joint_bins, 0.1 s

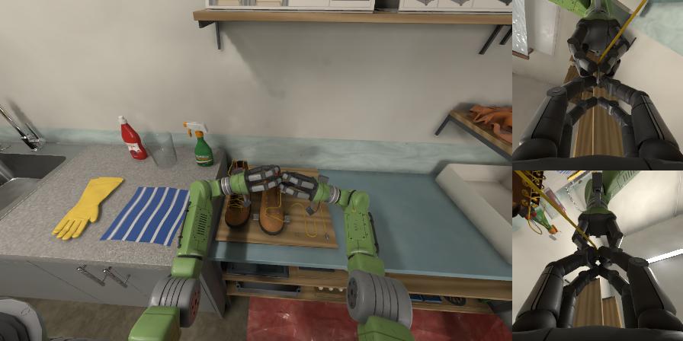R joints 12 1 67 21 146 -120 -114, 570 -53 283, 9 96 26, -91 -2 41, 1, tips 18 -9 146, 18 8 146, -18 7 147, -18 -4 147. L joints 1 6 37 63 131 -95 -113, 578 -27 302, 14 -96 25, 91 3 -40, 2, tips 18 9 147, 18 -9 147, -18 -7 146, -18 7 146. Torso joints 674. Base. Camera 116 14 729, 74 4 -67, 6 -100 1

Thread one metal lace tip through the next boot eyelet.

128 128 128 128 128 128 128 0 128 128 128 128 128 128 128 128 128 128 128 128 128 128 128 128 128 128 128 10 128 129 128 128 127 128 128 127 128 128 129 128 128 128 128 128
